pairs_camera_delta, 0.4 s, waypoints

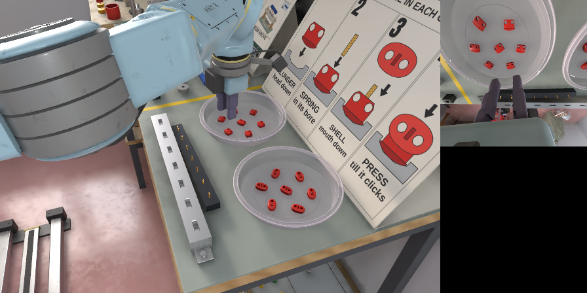R 18 -67 658, 1 75 66, 52 56 -64, 23. Base. Camera 445, -2 -75 -66

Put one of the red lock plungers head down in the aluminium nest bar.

position x=+9 y=+32 z=+31 rotation rx=+0.2 ry=-1.3 rz=-1.6 | base forward=+0 left=+0 turn_left=+0.0
